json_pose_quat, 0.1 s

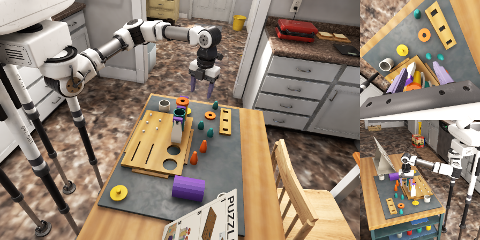R 736 144 178, 0 -1 -100, 92 -38 0, 66. Base. Camera 748 -619 672, -9 75 -66, 98 17 7
{"arm": {"position": [0.736, 0.144, 0.178], "rotation": [0.002, 0.832, 0.555, -0.003], "gripper": 0.066}, "base": [0.000, 0.000, 0.000]}

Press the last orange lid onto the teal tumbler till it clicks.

{"arm": {"position": [0.768, 0.170, 0.149], "rotation": [0.001, 0.893, 0.451, -0.004]}}
